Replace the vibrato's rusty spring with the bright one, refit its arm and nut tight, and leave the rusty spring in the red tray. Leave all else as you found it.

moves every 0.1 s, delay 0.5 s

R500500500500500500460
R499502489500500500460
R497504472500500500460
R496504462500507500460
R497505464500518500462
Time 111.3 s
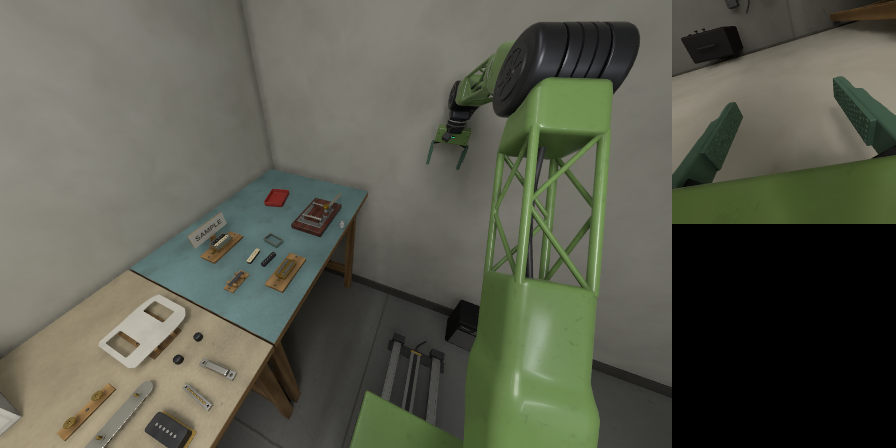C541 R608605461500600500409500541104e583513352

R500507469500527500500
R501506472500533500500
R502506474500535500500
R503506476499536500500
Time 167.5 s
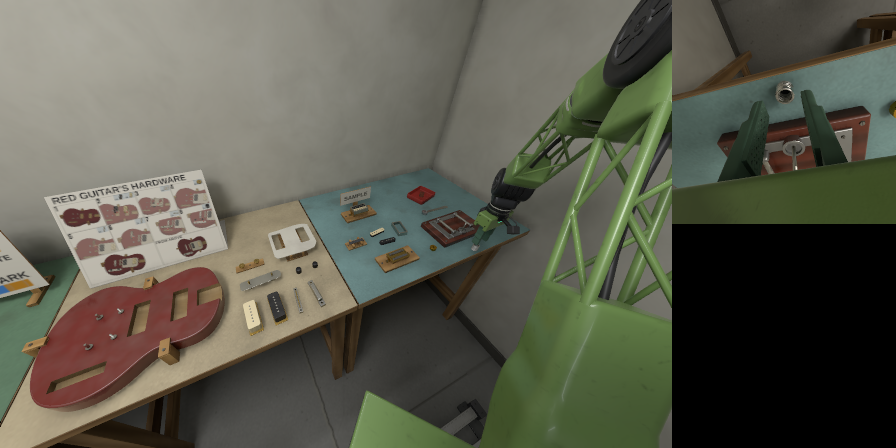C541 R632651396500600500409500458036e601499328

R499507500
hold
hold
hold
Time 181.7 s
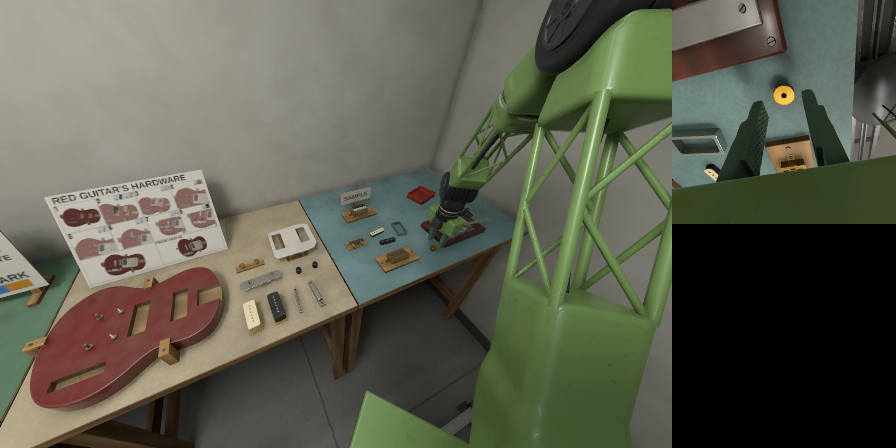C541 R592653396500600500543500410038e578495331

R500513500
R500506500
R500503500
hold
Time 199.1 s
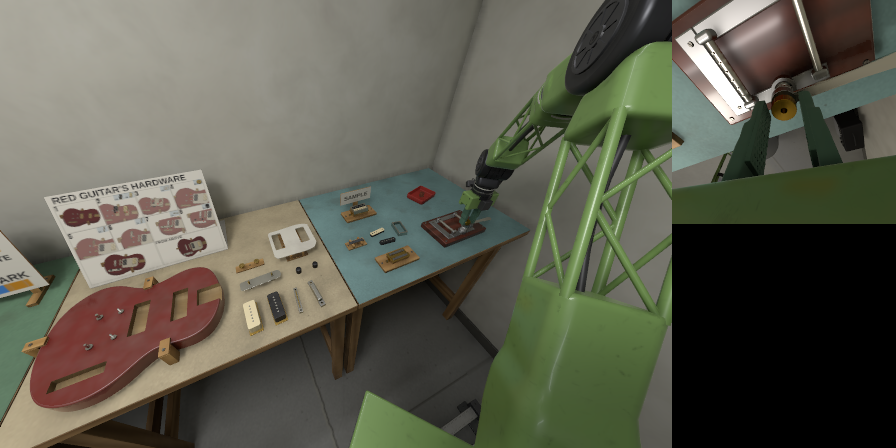C541 R626644414500600500597500524032e595502335

R500500500500461500500
R500500500500461500500
R500500500500461500500
R499500500500461500500
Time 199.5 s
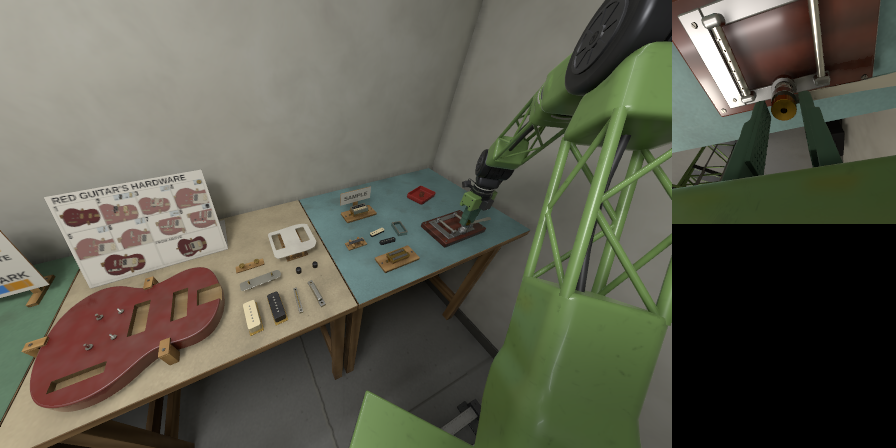C541 R626644414500600500584500554032e595502335

R499500500500461500500
R500500500500461500500
R501500500500461500500
R500500500500461500500
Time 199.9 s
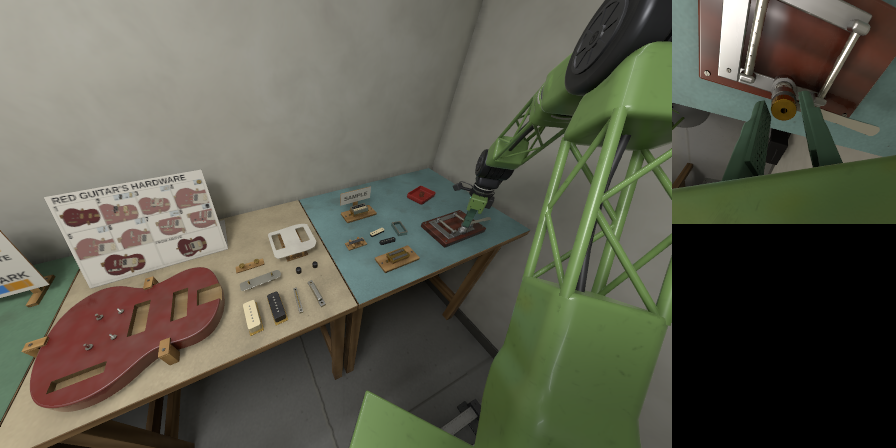C541 R626644414500600500540500592032e595502335

R500500500500461500500
R500500500500461500500
R500500500500461500500
R500500500500461500500
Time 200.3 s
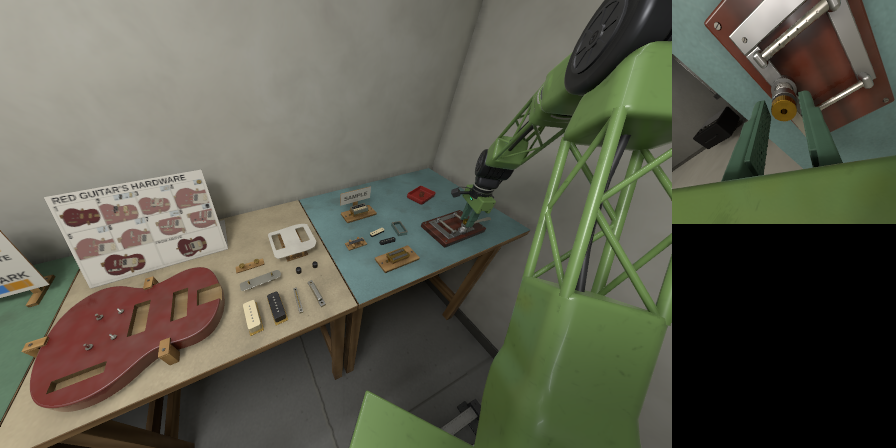C541 R626644414500600500482500598032e595502335

R500500500500461500500
R500500500500461500500
R500500500500461500500
R500500500500461500500
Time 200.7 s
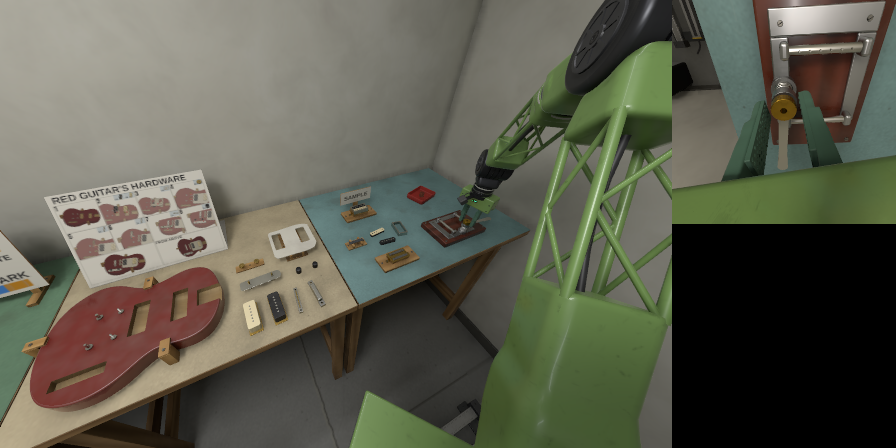C541 R626644414500600500430500571032e595502335

R500500500500461500500
R500500500500461500500
R500500500500460500500
R500500500500460500500
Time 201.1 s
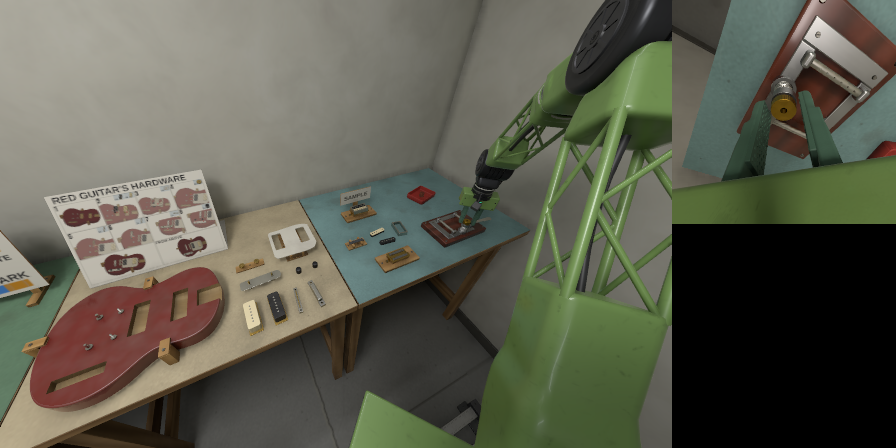C541 R626644414500600500402500519032e595502335

R500500500500461500500
R500500500500461500500
R500500500500461500500
R500500500500461500500
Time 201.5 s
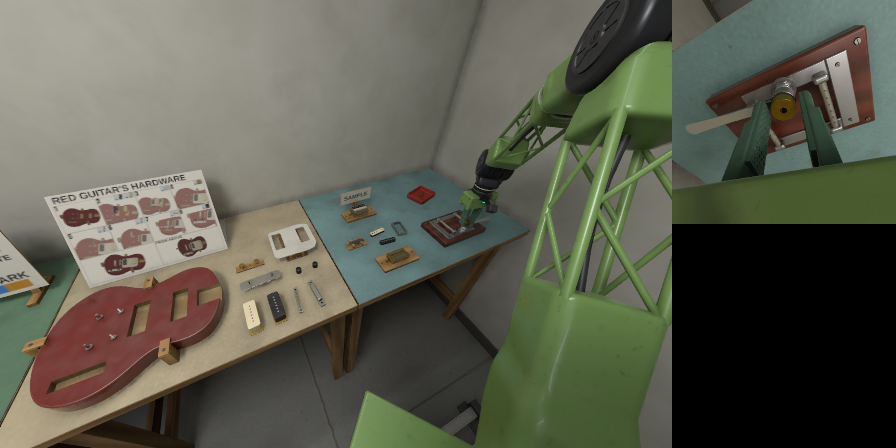C541 R626644414500600500408500461032e595502335

R500500500500461500500
R500500500500461500500
R500500500500461500500
R500500500501461500500
